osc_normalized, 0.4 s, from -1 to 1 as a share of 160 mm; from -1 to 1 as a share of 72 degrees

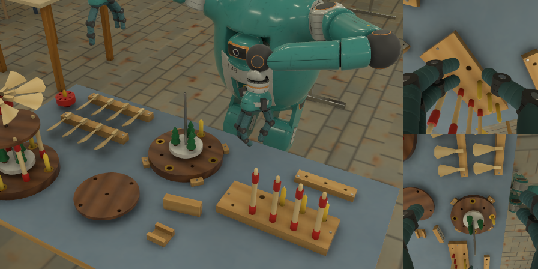R 470 -310 1140, -1 4 -100, -100 -5 0, 115, tips 0 -67 146, 12 65 146, -12 65 147. L 455 195 932, 15 8 -99, -83 55 -8, 26, tips 0 22 145, 12 -21 147, -12 -21 147. Base. Camera 1420 624 1709, -68 -43 -59, -53 85 0

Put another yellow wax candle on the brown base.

[0.000, 0.000, 0.000, 0.000, 0.000, 0.000, -0.83, 0.000, 0.000, 0.000, 0.000, 0.000, 0.000, 0.000, 0.000, 0.000, 0.220, 0.520, -0.064, 0.004, 0.001, 0.193, 0.59, 0.000, 0.000, 0.000, 0.000, 0.000, 0.000, 0.000, 0.000, 0.000, 0.000, 0.000, 0.000]
